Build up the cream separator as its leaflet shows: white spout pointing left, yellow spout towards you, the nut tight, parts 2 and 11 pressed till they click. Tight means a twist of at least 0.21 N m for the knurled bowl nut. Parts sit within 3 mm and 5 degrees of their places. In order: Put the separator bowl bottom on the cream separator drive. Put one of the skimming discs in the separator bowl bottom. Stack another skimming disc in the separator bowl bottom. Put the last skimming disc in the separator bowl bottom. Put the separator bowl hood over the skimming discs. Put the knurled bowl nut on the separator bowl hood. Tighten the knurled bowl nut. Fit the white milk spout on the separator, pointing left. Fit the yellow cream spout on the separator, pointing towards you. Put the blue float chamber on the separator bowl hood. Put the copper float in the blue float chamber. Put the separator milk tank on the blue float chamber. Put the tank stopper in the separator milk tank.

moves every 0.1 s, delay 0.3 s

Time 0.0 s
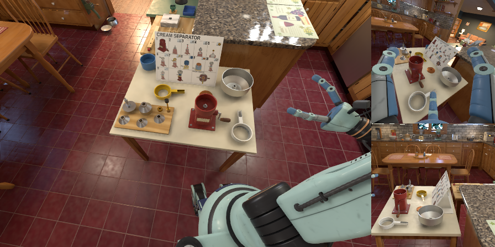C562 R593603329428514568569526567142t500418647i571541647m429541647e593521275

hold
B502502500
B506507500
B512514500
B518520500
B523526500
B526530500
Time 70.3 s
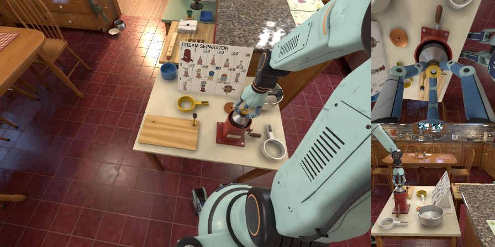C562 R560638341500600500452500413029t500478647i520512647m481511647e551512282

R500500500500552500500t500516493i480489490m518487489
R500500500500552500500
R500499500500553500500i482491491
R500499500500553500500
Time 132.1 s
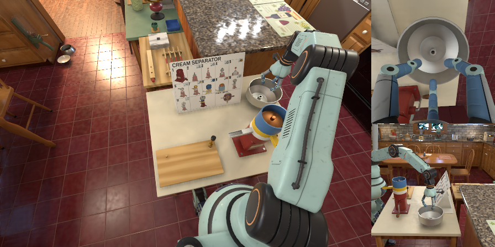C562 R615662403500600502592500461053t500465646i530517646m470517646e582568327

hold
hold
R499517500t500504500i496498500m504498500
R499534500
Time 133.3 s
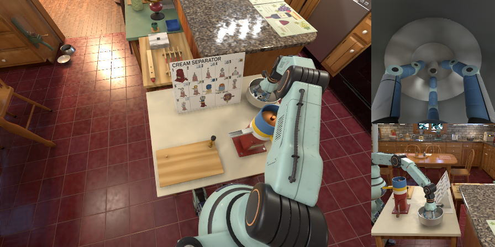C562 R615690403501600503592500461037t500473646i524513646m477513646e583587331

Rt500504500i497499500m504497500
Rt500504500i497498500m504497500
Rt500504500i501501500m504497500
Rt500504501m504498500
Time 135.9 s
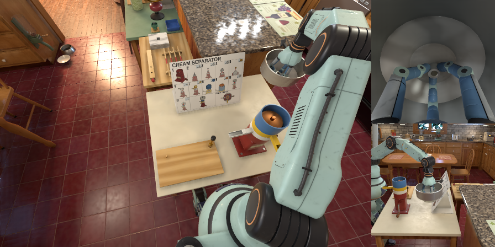C562 R613637399501600504592500461016t500485645i515508644m486507646e579554321

R482474458
R481478455
R481481455
R481482454
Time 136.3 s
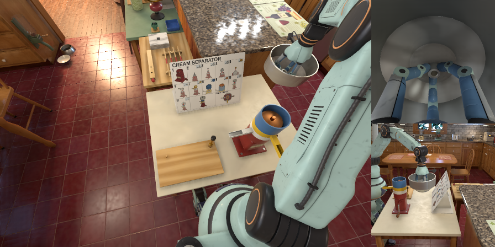C562 R607622383501600504592500461016t500485645i515508644m486507646e572534308

R481482454
R480482455
R480483455
R480484454t499524485i469485477
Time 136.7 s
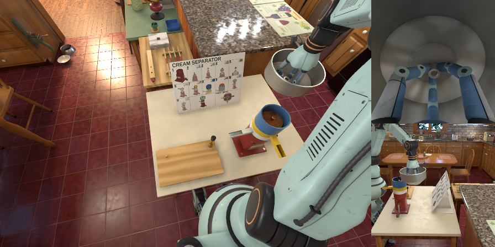C562 R598615363501600504592500461016t500485645i515508644m486507646e564518292

R481488454
R481495456
R483504461
R488513473
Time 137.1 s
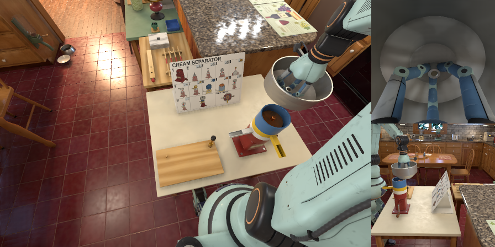C562 R590608343501600504592500461016t500485645i515509644m486507646e555509273

R494518485
R498512495
hold
hold
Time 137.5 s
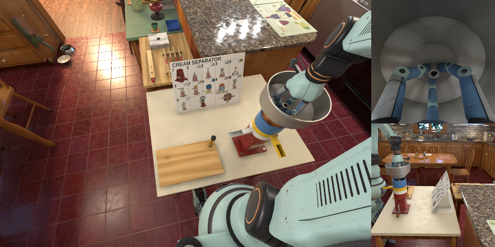C562 R584612328501600504592500461016t500485645i515509644m485507646e549505260

hold
R499502499498500499500
R498505499496500497500
R498507500
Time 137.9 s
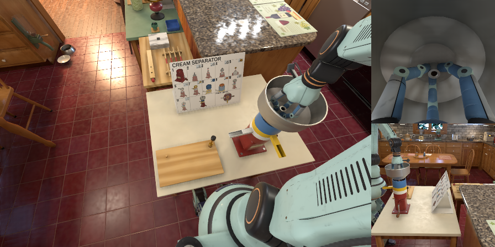C562 R584615327501600503592500461016t500485645i515509644m485507646e549505261

R499507500499500499500
R500505499
R500503499
R500501499t499524485m534483473
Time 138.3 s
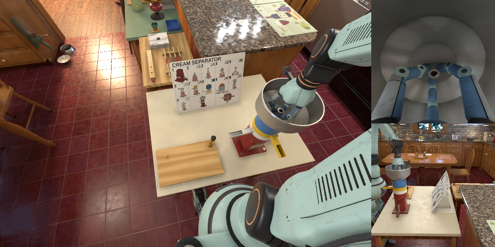C562 R583618327504600500592496461016t500485645i515509644m486507646e550506263

R500499500
hold
hold
R500500500t499513493i483491490m519490489
R500499500t500500499i499500500m501500500
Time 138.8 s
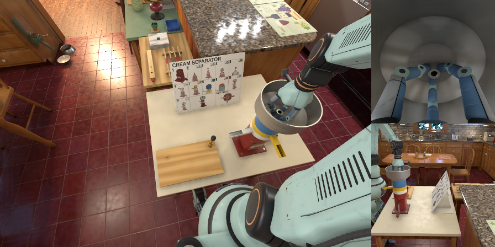C562 R583620327504600499592496461016t500485645i515509644m486507646e551506264

R500495500t500498500i502501500m498501500
R500490500t500496500i503502500m497502500
R500482500t500489500i509505500m490506499
R499474500t500486501i512507501m488508499
R497465500t500490501i508504501m491506500
R493459499m496503501
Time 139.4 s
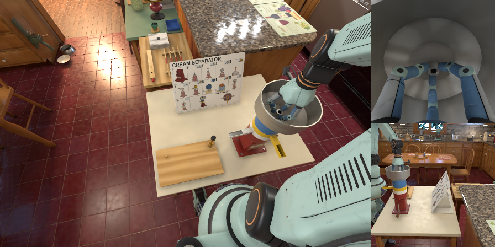C562 R583616327504600499592496461024t500481645i518511645m482509646e550506263

R485456499500500501500i501500501
R476459498
R465467497
R456477496t500499500
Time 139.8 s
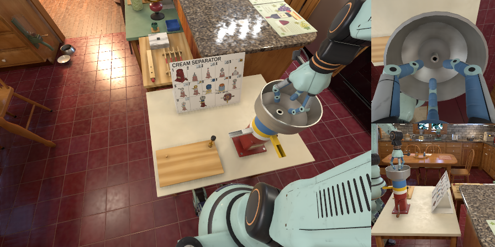C562 R581600327504600500592496461046t500469646i527516646m472515646e546504255

R451489495
R450498495500500502500
R449506495
R450513495
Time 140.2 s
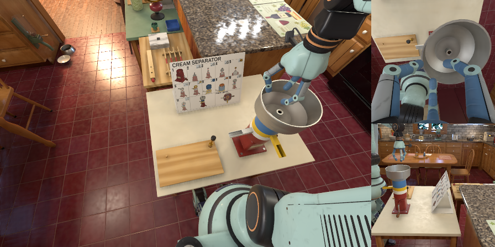C562 R565587325504600500592496461047t500469646i527516647m472515647e544504244

R455523496
R459531496500500502500
R468540497
R477547497500500502500
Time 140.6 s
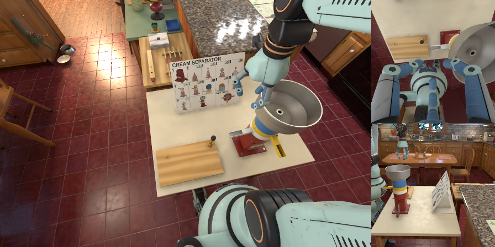C562 R543591322503600500592497461047t500468646i527516647m472515647e548504239

R487551498
R494553499
R498552500
R500553499501500502500
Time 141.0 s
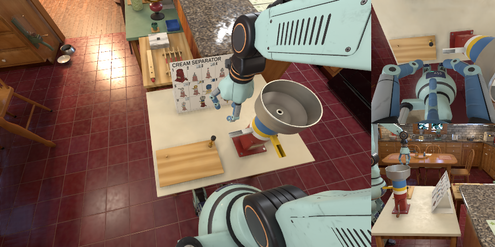C562 R531608321502600500592498461047t500468646i527516647m472515647e549504246

R500553499
R500551499
R500550499
R501547499
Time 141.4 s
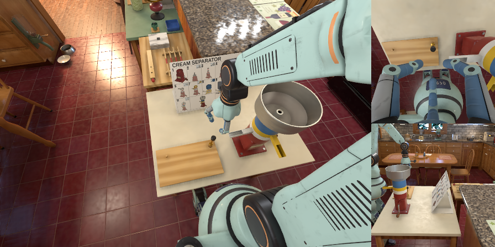C562 R530631321500600500592500461047t500468646i527516647m472515647e545505261

R501538499
R500529499501499501500
R500516499
hold
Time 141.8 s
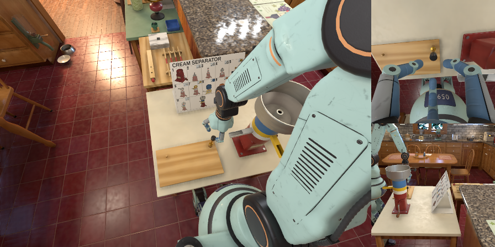C562 R530653321500600500592500461047t500468646i527516647m472515647e541512281

hold
R500500500
R500502501t500504501i496497500m505498500
R500509502499501500500
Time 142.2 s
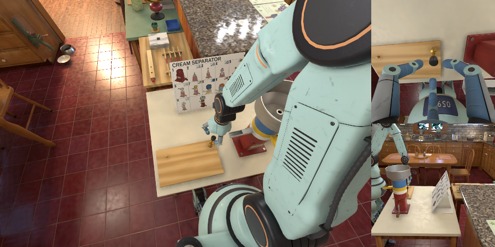C562 R530658321499600501593501462047t500468646i527516647m472515647e539516289

R500516502t500504500i495498500m505498500
R500518502t500506500i495498500m505497500
R500516501t500506500i495498500m505497500
R500511500t500505500i496497500m505497500
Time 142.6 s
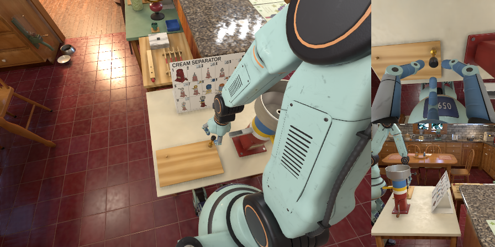C562 R530661321499600500592500461040t500472647i524514647m476514647e538517291

R500506500t500506500i496497500m505497500
Rt500506500i496497500m505497500
R500501500t500506500i495497500m505497500
Rt500506500i495497500m503498500
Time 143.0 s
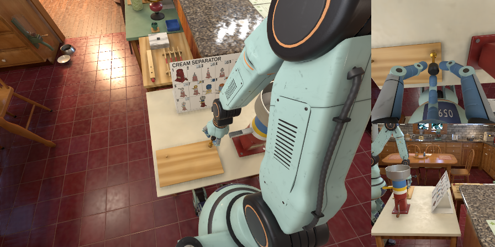C562 R530667322499600500592500461028t500478647i519511647m482511647e537521298

Rt500505497i493496496m507496496
Rt500510494i487493492m514492491
Rt500514492i482490489m519489488
hold
hold
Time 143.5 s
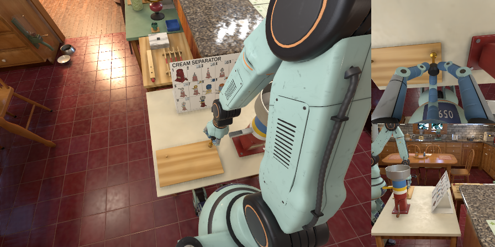C562 R530668322499600500592500461020t500483648i516509648m484509648e537522298

R500489500t500521488i473485481m527485481
R500478500t500530480i463479468m537479467
R501467500t500531479i463479467m538478466
R500459500i463479467
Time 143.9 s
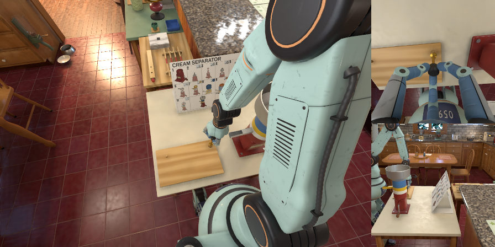C562 R530667321499600500592500461018t500484646i516509646m485508646e537522298

R500452500
R500448500
R500446501
R500446501
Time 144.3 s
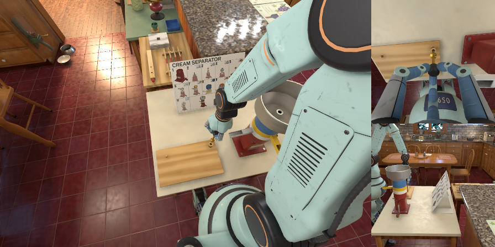C562 R530651321499600500592501461016t500485645i515508646m486508646e540513285

R500444501
R500446500
R500446501
R500446501
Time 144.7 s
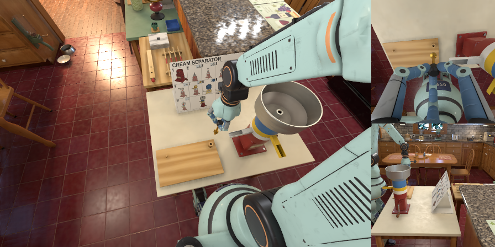C562 R530627322499600501592501461016t500485645i515508646m486508646e545506263

R500444501
R501446501
R505447502
R511447502
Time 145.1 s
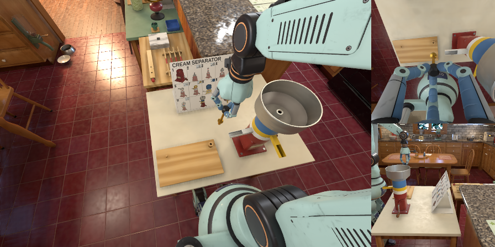C562 R530603321499600501592501461016t500485645i515508646m486508646e549504246

R521452503
R532457504
R542468505499500499500
R549479506
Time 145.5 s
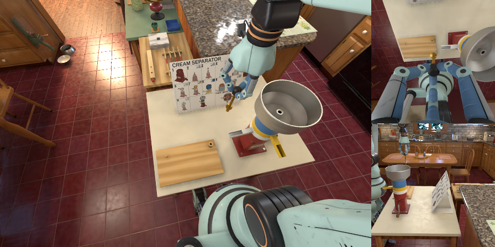C562 R534579322499600501592501462016t500485645i515508646m486508646e550504238

R553489506
R555497506
R555505506
R554513506
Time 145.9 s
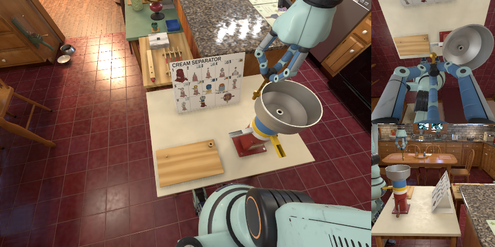C562 R552566324499600500592501462016t500485645i515508646m486508646e546504237

R545524505i462480467m538479466
R536533503
R522534502
R510529501
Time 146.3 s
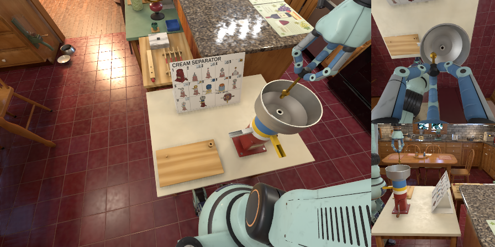C562 R575570326499600500592501461016t500485645i515508646m486508646e543504245

R504518501
R501506500
hold
hold
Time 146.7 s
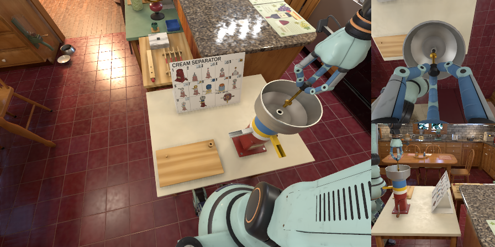C562 R583583327499600500592501461016t500485645i515509646m486508646e545504252

R500506500500500499500
R500512499
R500518499500500499500
R500521499
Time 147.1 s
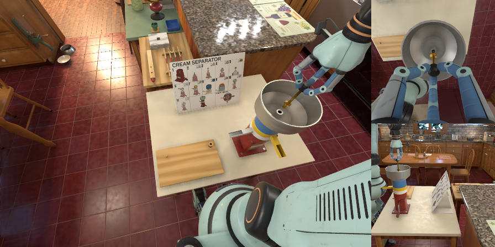C562 R583584327500600500592500461016t500485645i515509646m486508646e545504252

R500519500
R500514500
R500509500t500529480i462479466m538479465
R500505500
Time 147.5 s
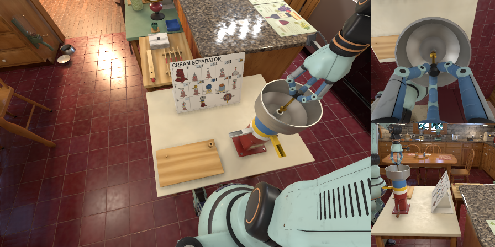C562 R583592327501600500592499462016t500485645i515509646m486508646e545504253

R500502500
hold
hold
R500504500
